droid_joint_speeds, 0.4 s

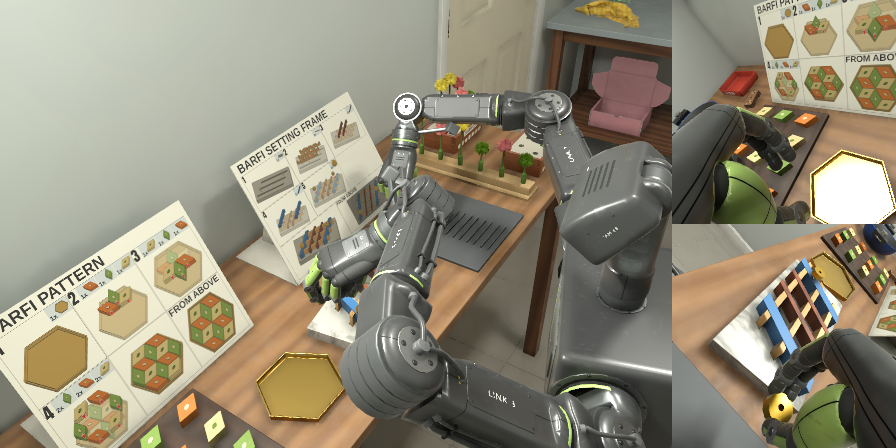R joints -43 116 36 76 148 -85 -90, 436 -404 104, 0 0 -100, 2 100 0, 19, tips 14 28 125, 23 61 125, 7 64 125, -10 43 56, -22 42 51. L joints 129 20 -91 108 84 -105 115, 440 46 245, 20 -4 -98, -84 -51 -15, 36, tips 15 -21 124, 23 -73 125, 6 -73 125, -10 -40 66, -21 -39 60. Torso joints 274. Base. Camera 157 746 932, 29 -75 -59, -95 -32 -7

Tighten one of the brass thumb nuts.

[-0.29, 0.35, 0.17, -0.13, 0.16, -0.22, -0.45, 0.96, 0.000, 0.000, 0.000, 0.000, 0.000, 0.000, 0.000, 0.000, 0.000, 0.000, 0.000, 0.000, 0.000, 0.000, 0.000, -0.08, -0.79, -0.21, -0.75, 0.30, -0.02, 0.29, 0.62, 0.000, 0.000, 0.000, 0.000, 0.000, 0.000, 0.000, 0.000, 0.000, 0.000, 0.000, 0.000, 0.000, 0.000, 0.000, -0.002, 0.000, 0.000, 0.000]
